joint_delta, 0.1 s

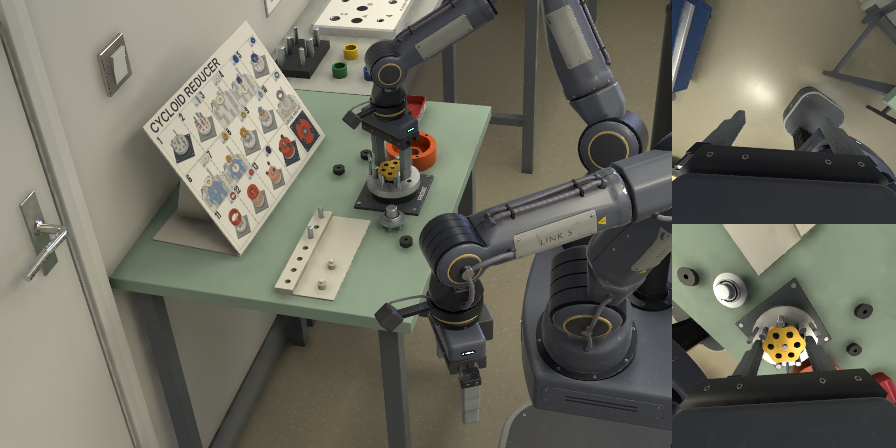R joints 5 29 17 97 -31 63 -33, 471 -190 67, 0 0 -100, 86 -51 0, 60. L joints 7 -21 -27 105 -26 84 -4, 202 461 200, 0 0 -100, 47 -88 0, 110. Torso joints 405. Base. Camera -10 1367 1186, 29 -74 -61, -95 -30 -9

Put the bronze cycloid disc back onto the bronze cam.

R499501499500500500505515 B500500500
